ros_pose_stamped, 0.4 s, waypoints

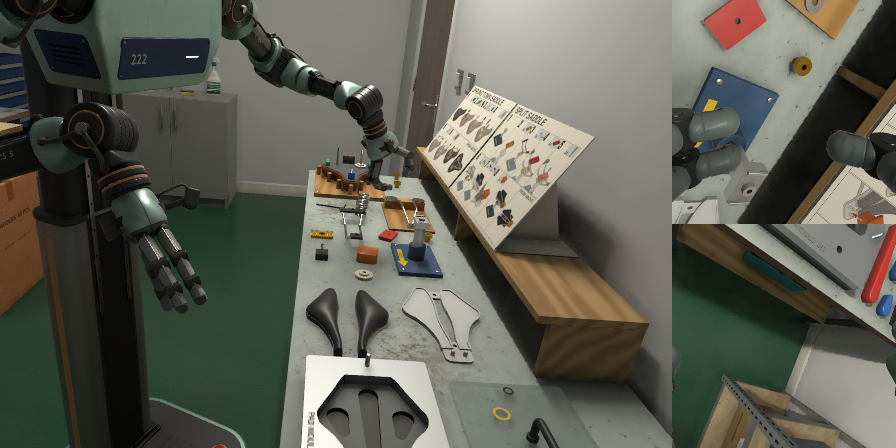R 380 -303 207, 55 -10 -83, 68 -51 52, 126, tips 0 -75 146, 12 74 147, -12 74 147. L 446 499 174, 40 28 -87, 50 73 46, 47, tips 0 33 129, 12 -32 131, -12 -32 130. Base. Camera 763 -750 557, -33 87 -38, 92 39 9
right_pose: {position: {x: 0.3796, y: -0.3030, z: 0.2067}, orientation: {x: 0.839, y: 0.457, z: 0.228, w: 0.185}}
right_gripper: {position: 0.1261}
right_thumb: {thumb_x: 0.0000, thumb_y: -0.0749, thumb_z: 0.1456}
right_index: {index_x: 0.0115, index_y: 0.0737, index_z: 0.1467}
right_middle: {middle_x: -0.0115, middle_y: 0.0737, middle_z: 0.1467}
left_pose: {position: {x: 0.4461, y: 0.4990, z: 0.1743}, orientation: {x: 0.305, y: 0.919, z: 0.204, w: 0.148}}
left_gripper: {position: 0.0475}
left_thumb: {thumb_x: 0.0000, thumb_y: 0.0327, thumb_z: 0.1294}
left_index: {index_x: 0.0115, index_y: -0.0320, index_z: 0.1309}
left_middle: {middle_x: -0.0115, middle_y: -0.0317, middle_z: 0.1304}
base: {forward: 0.0000, left: 0.0000, turn_left: 0.000}

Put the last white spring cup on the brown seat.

right_pose: {position: {x: 0.3789, y: -0.3019, z: 0.2075}, orientation: {x: 0.839, y: 0.457, z: 0.228, w: 0.187}}
right_index: {index_x: 0.0115, index_y: 0.0736, index_z: 0.1468}
right_middle: {middle_x: -0.0115, middle_y: 0.0736, middle_z: 0.1468}
left_pose: {position: {x: 0.4454, y: 0.5004, z: 0.1738}, orientation: {x: 0.305, y: 0.918, z: 0.203, w: 0.149}}
left_gripper: {position: 0.0474}
left_thumb: {thumb_x: 0.0000, thumb_y: 0.0328, thumb_z: 0.1293}
left_index: {index_x: 0.0115, index_y: -0.0318, index_z: 0.1302}
left_middle: {middle_x: -0.0115, middle_y: -0.0317, middle_z: 0.1306}
base: {forward: -0.0181, left: -0.0534, turn_left: -0.086}
